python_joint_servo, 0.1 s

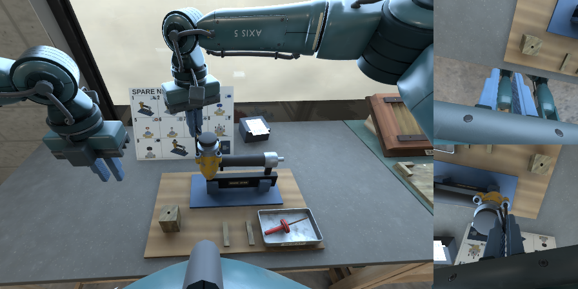R joints 111 6 -102 77 -67 86 44, 469 29 316, -1 0 -100, -40 92 1, 4. L joints 116 54 -107 124 -75 85 -114, 366 201 288, 1 -1 -100, -1 -100 1, 19. Torso joints 458. Base. Head -3 42. Camera 113 -5 592, 74 -4 -67, -5 -100 0
right.servo_j([1.937, 0.105, -1.786, 1.346, -1.165, 1.494, 0.775])
right.gripper.move(0.004)
left.servo_j([2.033, 0.951, -1.875, 2.170, -1.317, 1.478, -1.983])
left.gripper.move(0.019)
torso.move(0.458)
base.move(0.000, 0.000, 0.000)
head.move(-0.052, 0.739)

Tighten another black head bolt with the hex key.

right.servo_j([1.904, 0.117, -1.741, 1.352, -1.212, 1.522, 0.314])
right.gripper.move(0.000)
left.servo_j([2.032, 0.951, -1.876, 2.170, -1.318, 1.477, -1.983])
